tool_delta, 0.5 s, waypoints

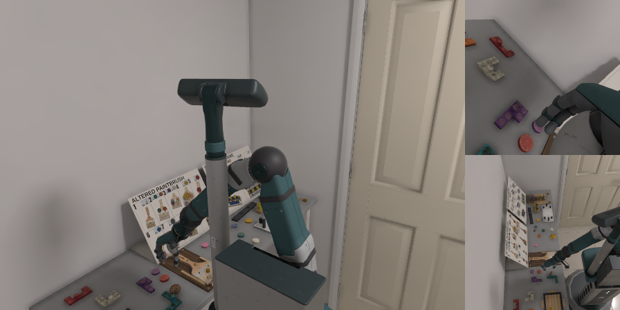R -253 731 960, 0 100 0, -84 0 55, 52, tips 15 13 124, 21 80 125, 4 81 125. Base. Camera 870, -1 33 94, 100 3 0

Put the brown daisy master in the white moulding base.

R500500505500500502499t500500500i500499501m500500501 B492500500
